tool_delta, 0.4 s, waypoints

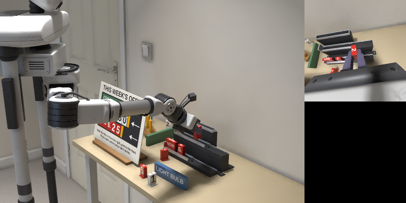R 162 584 1446, 56 64 53, 68 1 -73, 13. Base. Camera 753, 0 31 95, 100 0 0

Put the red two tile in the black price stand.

R489499525540500467487 B500500500
